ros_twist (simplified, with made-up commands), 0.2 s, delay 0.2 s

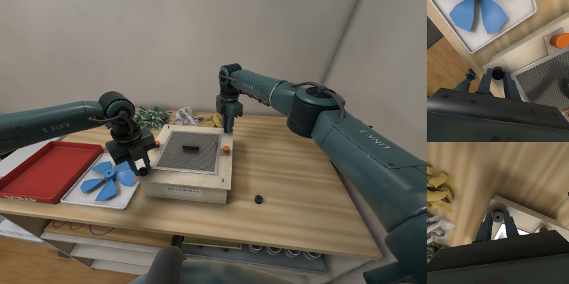R 647 -198 137, 0 0 -100, -96 -29 0, 25. L 494 118 138, 0 0 -100, 45 -89 0, 26. Base. Camera 113 -19 536, 74 -17 -65, -22 -98 0

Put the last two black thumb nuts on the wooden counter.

right_twist: {linear: {x: -0.001, y: 0.001, z: 0.003}, angular: {x: 0.00, y: -0.01, z: 2.26}}
right_gripper: {position: 0.000}
left_twist: {linear: {x: 0.000, y: 0.000, z: 0.000}, angular: {x: 0.00, y: 0.00, z: 2.23}}
left_gripper: {position: 0.000}
cmd_vel: {linear: {x: 0.000, y: 0.000}, angular: {z: 0.00}}
